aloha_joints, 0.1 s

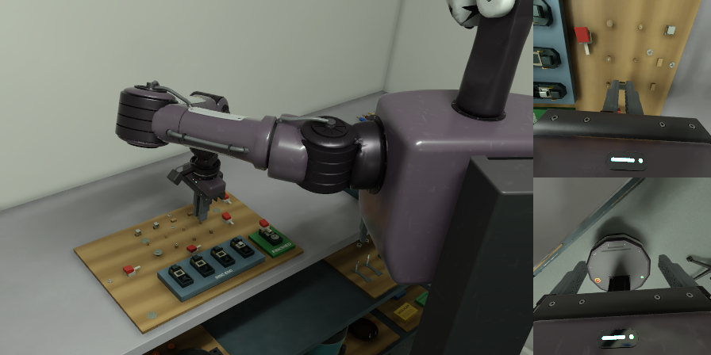R joints -4 2 -29 115 -1 -110 30, 370 -58 41, 0 0 -100, 0 -100 0, 110. L joints 96 70 -117 100 -67 -6 62, 449 391 62, 6 5 -100, 85 53 8, 9. Torso joints 745. Base. Camera -682 472 888, 83 -17 -53, -15 -99 8
[1.676, 1.214, -2.034, 1.749, -1.171, -0.102, 1.079, 0.09, -0.076, 0.036, -0.501, 2.009, -0.017, -1.924, 0.517, 1.00, 0.745, 0.000, 0.000, 0.000]

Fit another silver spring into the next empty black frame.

[1.701, 1.378, -2.059, 2.034, -1.182, -0.268, 1.166, 0.08, -0.076, 0.034, -0.498, 2.007, -0.020, -1.923, 0.518, 1.00, 0.745, 0.000, 0.000, 0.000]
